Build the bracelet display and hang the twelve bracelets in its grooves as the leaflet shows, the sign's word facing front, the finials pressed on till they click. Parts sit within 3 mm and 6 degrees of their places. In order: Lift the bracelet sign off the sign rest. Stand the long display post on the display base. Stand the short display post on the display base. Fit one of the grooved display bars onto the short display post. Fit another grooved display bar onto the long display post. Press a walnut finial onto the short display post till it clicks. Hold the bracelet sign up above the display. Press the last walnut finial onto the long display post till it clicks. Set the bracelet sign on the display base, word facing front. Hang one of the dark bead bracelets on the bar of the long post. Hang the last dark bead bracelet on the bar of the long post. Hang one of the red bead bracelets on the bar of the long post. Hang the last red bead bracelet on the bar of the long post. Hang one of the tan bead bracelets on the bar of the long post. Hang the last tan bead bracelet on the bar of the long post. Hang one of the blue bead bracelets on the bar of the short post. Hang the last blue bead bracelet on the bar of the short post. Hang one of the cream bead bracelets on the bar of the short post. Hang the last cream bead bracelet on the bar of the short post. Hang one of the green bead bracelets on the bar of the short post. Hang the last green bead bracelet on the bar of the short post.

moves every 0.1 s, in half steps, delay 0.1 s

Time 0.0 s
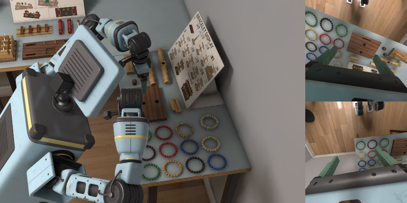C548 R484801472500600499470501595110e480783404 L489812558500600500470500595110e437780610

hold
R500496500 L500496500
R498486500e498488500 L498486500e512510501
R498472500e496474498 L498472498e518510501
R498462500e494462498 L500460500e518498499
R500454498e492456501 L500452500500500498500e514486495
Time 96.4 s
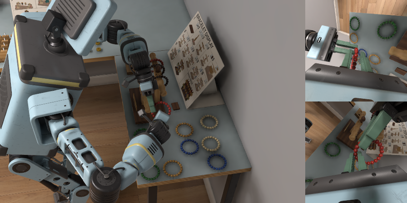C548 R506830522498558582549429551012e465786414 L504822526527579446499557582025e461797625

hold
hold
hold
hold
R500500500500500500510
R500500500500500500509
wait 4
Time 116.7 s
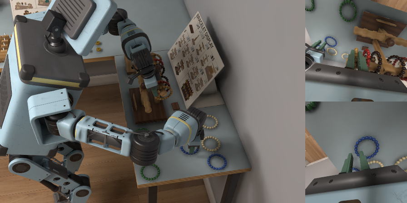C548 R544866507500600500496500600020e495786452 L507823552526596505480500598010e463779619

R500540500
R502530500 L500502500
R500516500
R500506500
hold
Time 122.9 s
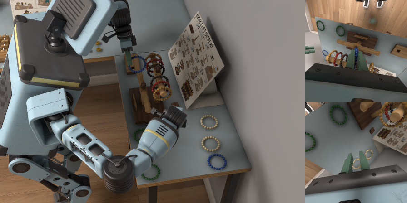C548 R529833511508588547518452586021e477781424 L476808588514597479485523596010e438784664

R581564454469508494500 L471524613529496510500e443482547
R581564454469506494500e538500545 L478538606527494508500e441482545
R581562456468506496500 L489558589522496502500e445502538
R583560455468508496500 L501580568518498495500
R583562455470508496500 L514598545511498487500
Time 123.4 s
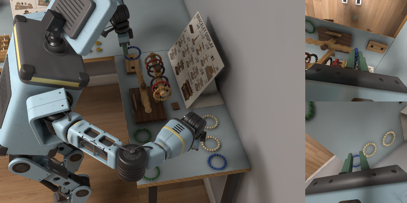C548 R551850498512597520522477595021e487782437 L471821614511599501481501598010e423784675

R581560456469506494500 L522604522507498481500
R571554460472506496500 L526600500504498480500
R560544467478504496500 L529588480503500482500
R542530477484502497500 L526556450501500488500
R527518486490502497500 L522524422
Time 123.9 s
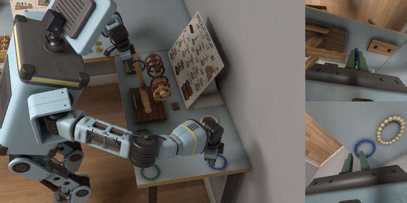C548 R568863489515599498526498597021e495788452 L478845612525597506480499598010e423797674

R513508493 L519506408500500498500e578508444
R504504498 L517502408
L515500413
L514500423
L510504447
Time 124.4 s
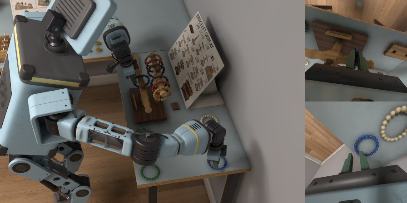C548 R570864488516599496526500596021e496788454 L483846589525597506480499598010e442799658

L506508471
R500500500 L503508490
hold
hold
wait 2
R500518500 L498506498
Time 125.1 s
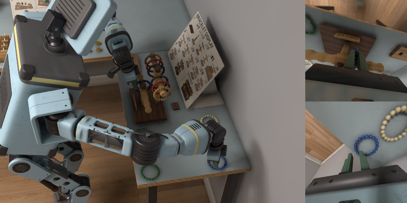C548 R570864488516599496526500596021e496788454 L484847585526597505480500598010e445800655

R502536500 L498510498
R502540500498500500500 L500508498
R502530502
R500518502
R500508500
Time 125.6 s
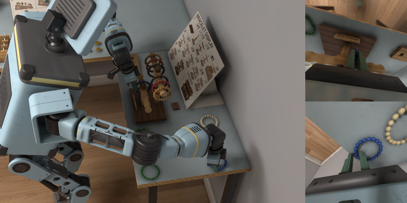C548 R570872488516599495526501596021e497793456 L483849585526596505480500598010e445801654

hold
hold
R500500500500500500486 L500500500500500500512
hold
hold
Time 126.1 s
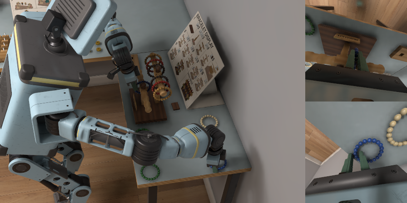C548 R570873488516599495526500596012e497793456 L483849585526596505480500598022e445801654

hold
R500496500 L498498500
R498480500 L486490499
R492460503504500500500 L473476492498500500500
R467446519516500501500 L468458470494500498500
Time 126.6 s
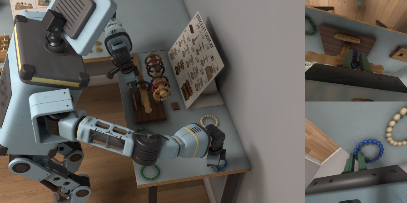C548 R570870488517599495526500596012e496790454 L481847584526597505480500598022e445800655

R443442535528498502500 L474446448488502497500
R427444544534496501500e464472423 L500446424480504498500
R421452546536496503500 L529456411474506498500
R420456548538496503500 L545462406470504496500
R421454548538496503500 L547462406469504494503
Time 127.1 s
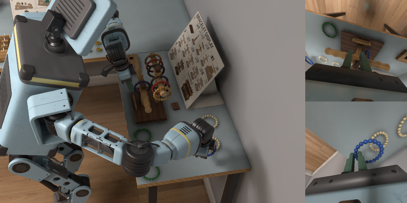C548 R553855498515596522524475594012e486785435 L482834567528595488483517597022e452798646

R420454548538496503500 L545462406469506494500
R420454548538496503500 L545460406470506496500
R420452548538496503500 L545460406470504496500
R419452546538496503500 L545462408469504494500
R419452546538496503500 L540464419473504494500
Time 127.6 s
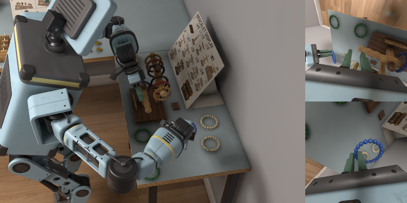C548 R532842510512583554522445580012e474786421 L494824541530587461488544589025e458800632

R421452546538496503500 L533470433478504496500
R429456542534496501500 L524480452484502497500
R441462535528498502500 L516488473490502497500
R458472523520498502500 L507494487
R473484514514498501500
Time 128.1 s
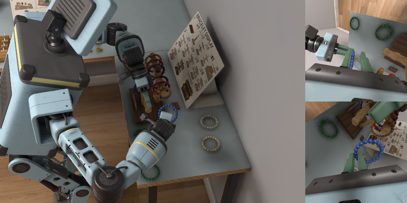C548 R513831521509564576522424561012e465787414 L501818528531579448492557582025e460801625

R489494507
R496498502 L500500500
hold
hold
hold
L514508495
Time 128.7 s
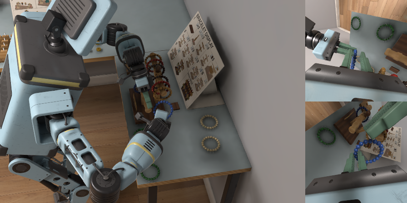C548 R510829522509561579522421558012e464787414 L501818528532579448493557582025e460801625

L527518490
L529520490500498502500
L521516492
L512508497502500500500
L504502500
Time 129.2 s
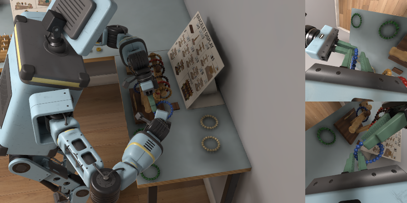C548 R511829522509561579522421558012e465787414 L506822526531580448491557582025e461802621

hold
L500500500500500500475
hold
hold
hold
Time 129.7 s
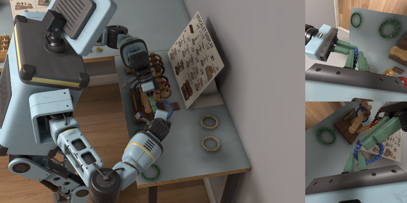C548 R511829522509561579522421558012e465787414 L507822526531580449492556582011e461802621

R500500500500500500510
R500500500500500500509
hold
hold
R500498498
R499488486
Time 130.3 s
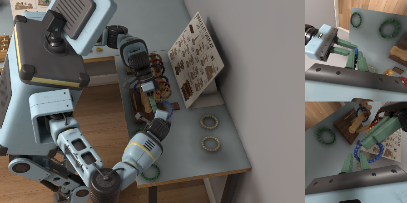C548 R511829522509561579522421558021e464787413 L507822526531580449492556582010e461802621

R500480474498500500500 L500502500
R520492476488500497500e500486498 L494512502506498502500
R545510488477500492500 L487526507514496503500
R561530511471500488500 L477544514524496502500
R568546529467502487500 L469560518532494504500
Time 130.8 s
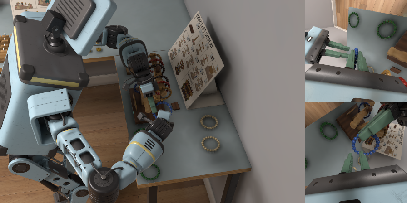C548 R517829518512569572518428566021e468785416 L505826527531584455490550586010e461801620

R571550537465502487500 L464564521535492505500
R569548535467502487500 L464564525537492505500
R569550535467500487500e568490581 L463560535537492505500
R571550535465500485500 L464552549535494505500
R571548535465502485500 L471534568527496506500
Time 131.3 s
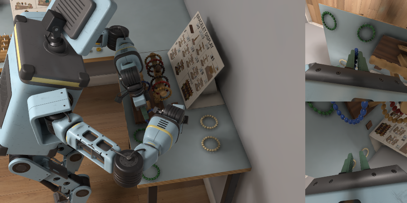C548 R535842527521585548511449586021e488783437 L495842534530595486482520596010e462799616

R571548535467502487500 L476518584518498505500
R571548535467502487500 L481506592512500503500
R569548535465500485500 L483502590510500503500
R569546535465500485500 L485502585510500503500e479500562
R569546533467502487500 L486502575510500501500
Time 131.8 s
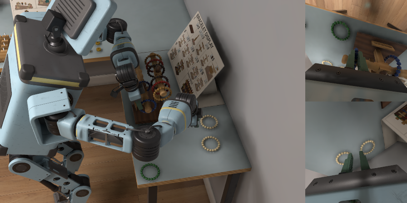C548 R555855536533592519506477597021e499785464 L489846557527596501480505598010e458798633

R563540531471502488500 L490506551508500501500
R550534526475500490500 L494510527
R535524517483500491500
R521516508490500495500 L500502502
R510508503494500496500
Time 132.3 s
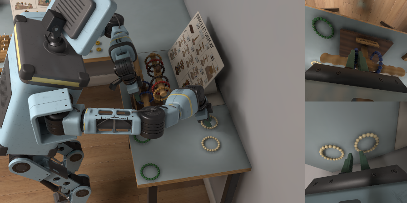C548 R568863543541591499506498600021e501790485 L487847566526597505480500598010e455799638

hold
R500500502
hold
hold
R498518502 L500506498
R498536502502502500500 L500510498
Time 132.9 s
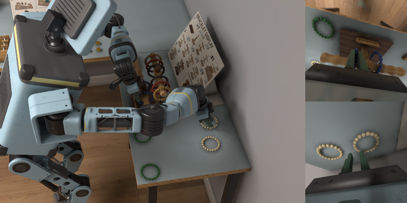C548 R569864543543590497506500600021e501791487 L487847566526596505480500598010e455799638

R498540500
R500530500500502500500
R498516500
R500506500
hold
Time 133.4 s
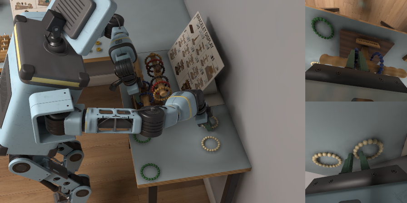C548 R569872544542591497507500600021e501795488 L487849566526596505480500598010e455799638

hold
hold
R498500500500500500486 L500500500500500500512
hold
R500500500
hold
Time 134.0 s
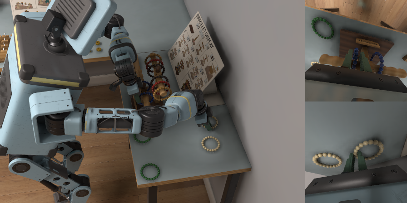C548 R568872544542591497507500600012e501795488 L487849566526596505480500598022e455799638

R500490500 L494492498
R498472500 L482474497
R486450495506498502500e505460463 L469448490498500500500
R461432489518494503500 L461422483494498498500
R440426481526492504500 L470408470486498495500
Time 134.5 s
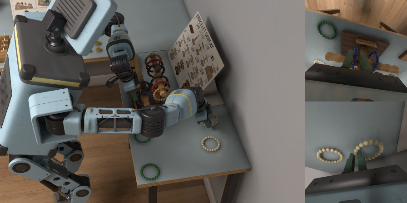C548 R565863543542591503505494600011e501787480 L481838564526596503480503598022e456795638

R430426477532490504500 L493404458473496494500
R424434478534488503500 L510410453467496493500
R424432478534488503500 L522414452463496493500
R422432478535488505500 L526416452463496493503
R422430478535488505500 L526416452463494491500
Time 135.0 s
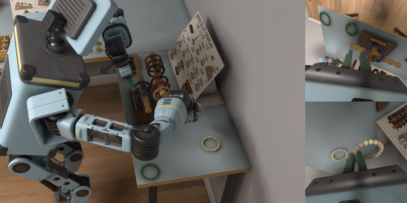C548 R545843536537586534496465594011e494781448 L484814552533591476478532592026e457789637

R422430478534488503500e444492402 L525420454463494491500
R422430478534486503500e439496406 L521428460467496493500
R420430480535486505500e438500419 L516444469475498494500
R419428486535488505500e436506425 L510464479484498495500
R420426500534488503500e443502440 L507478489490498497500
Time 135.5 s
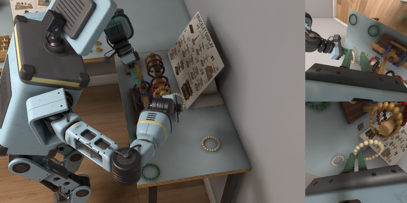C548 R524824531530572563488438577011e478780425 L489797542540580455478556580025e458788635

R417430516534488503500
R424436530530488504500 L502498500
R435450537524490504500
R450462534518492503500
R468476523512496501500
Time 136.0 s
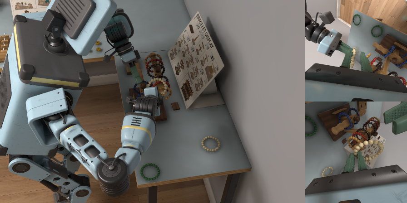C548 R505809538521555581484420558011e472780419 L489796542541579454477558578025e458788635

R483486513508498499500
hold
hold
R500500500
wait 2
L514508499
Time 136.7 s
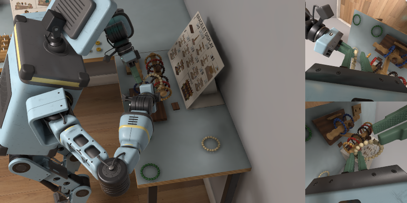C548 R503807539520552583484418556011e471780419 L489796542541579454477558579025e458788635

L528516500
L530518500
L522516498498500500500
L512510499
hold
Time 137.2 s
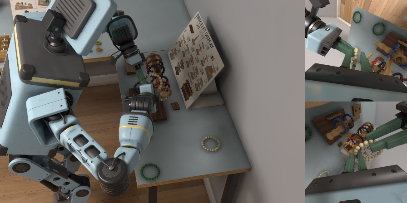C548 R503807539520552583484418556011e471780419 L495800542540579453477558578025e458790635

hold
L500498500500500500475
hold
hold
hold
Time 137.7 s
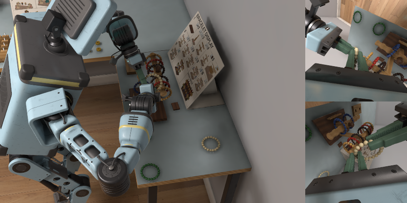C548 R503807539520552583484418556011e471780419 L495799542541579453477558578011e458790635

R500500500500500500510
R500500500500500500509
hold
hold
R500498498
R495490484
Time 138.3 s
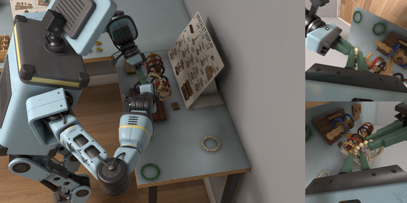C548 R503807539520552583484418556020e471780419 L495799542541579453477558578010e458790635

R496486468498500500500 L500502504
R518504452488500501500 L493504519504500504500
R548532448476502504500 L485506539509502507500
R569556461470502504500 L475512568515504511500
R576570474468502504500e536492527 L469518593521506512500
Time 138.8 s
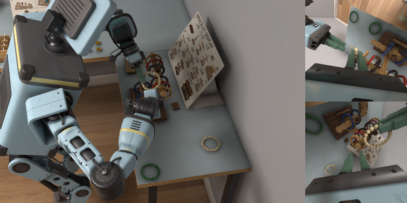C548 R511812528520564574486427567020e469781417 L492801550536583458476552582010e455790640

R579576478466504503500 L464518603523506514500
R581574478466504503500 L460516605523506516500
R581574478466504503500 L460516605525508516500
R581574478466504503500 L462518605525508516500
R578574476466504503500 L462518605523506516500e450482558
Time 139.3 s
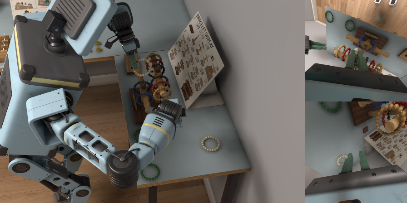C548 R533832522520584551489450586020e481780429 L482805578522594475476530592010e445788656

R578572476466504503500 L462518605523506514500e443468561
R578572476466504503500 L462518605525508514500e437456561
R580574476466504503500 L464524603523506514500e440470551
R580570476466504501500 L473536596521504510500e439486547
R579568478466504501500 L483556588520504504500e443498541
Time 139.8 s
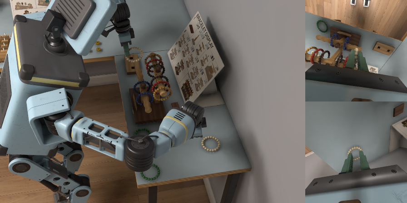C548 R554852516518596522493479598020e494782448 L472812606510599494479508597010e429781671

R571562478470504502500 L495576567516504497500e452518532
R559554481474504502500 L508590546511502489500
R543536487482502499500 L518596527509500483500
R526522494488502499500 L523598510505500482500
R512510497 L525586486503500482500
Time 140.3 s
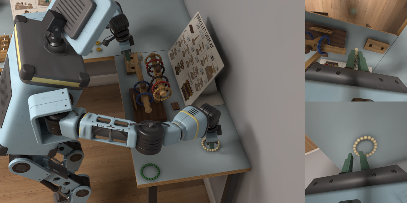C548 R568864512517599501496499600020e500788466 L475836617519598504481499598010e420791677

L525570464503500486500
R502500498 L523540438501500492500
L520516420
L516504419e568504449
L515502429
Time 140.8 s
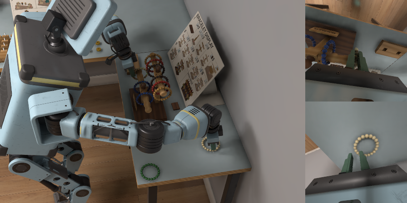C548 R568864512517599501496500600020e500788466 L480846601525597506481499598010e433797667

L510504451
L504510474
hold
L500502498
hold
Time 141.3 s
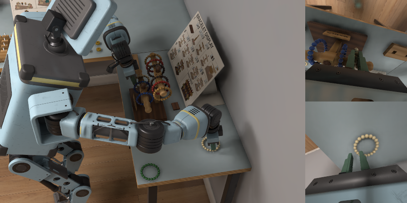C548 R568864512517599501496500600020e500788466 L482847594525597505481500598010e439798662

hold
hold
R500518500 L500504500
R500536500 L500508498500500498500
R500540500
R502530500 L500502500
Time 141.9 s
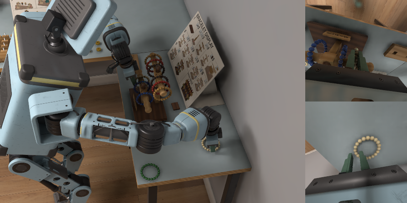C548 R568870512517599501496500600020e500792468 L482849594526596505481500598010e439799662

R500518500
R500508500
hold
R500500500500500500486 L500500500500500500512
hold
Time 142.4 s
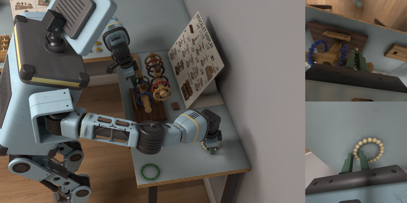C548 R568873512517599501496500600015e500793468 L482849594526596505481500598011e439799662

hold
hold
R500496500 L496498500
R500480500 L482486497
R494460500502500500500 L469472488498500500500
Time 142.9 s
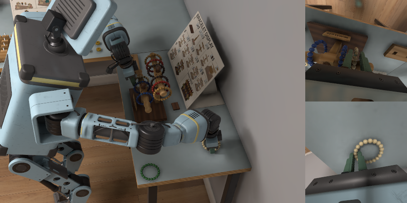C548 R568871512517599501496500600012e500792468 L480848593526596505481500598022e438799662

R468446506514500501500 L469454462492500499500
R443442510528500504500 L481446433486502499500
R431444513537500505500 L509450411478504498500
R427450516539500505500e465482410 L534458399474504496500
R423456516537502505500 L546464396472504496500
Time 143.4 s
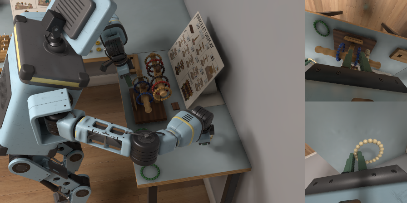C548 R554856514515596524496476597012e494785447 L479835575528595490483515597022e446796654

R423456516537502505500 L546464396472504496503
R423454516539500505500 L546462394470506496500
R423452516539500505500 L546462394470506496500
R425452514539500505500 L548462394471504494500
R425452514539500505500 L546462398471504494500
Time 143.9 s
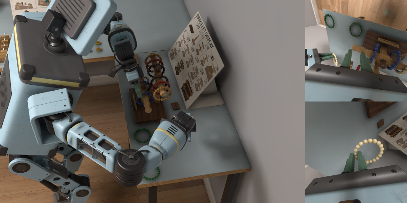C548 R534844518512583555499445584012e481786428 L492825547530588464488541590025e456798638

R425452514539500505500 L543466406474504496500
R427452514537502505500 L538470419476504496500
R433456513533502505500 L528478442482502495500
R443464510528500504500 L515488467490502497500
R460474507520500502500 L507494485
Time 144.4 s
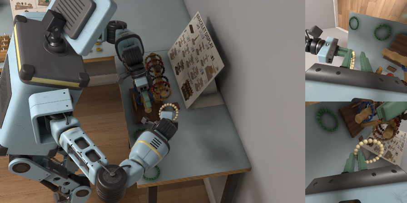C548 R515832521510563577503422563012e467787415 L500818528531580448492557582025e460799626

R476484506512500501500 L504498496
L502500500498500500500
R498498500502500500500
R500500500502500500500
hold
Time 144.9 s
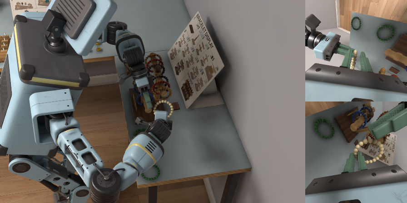C548 R512830522510558581503419558012e465788414 L501818528531579447492558581025e460799625

hold
hold
L514508497
L526516494
L527518492
L522514494502500498500
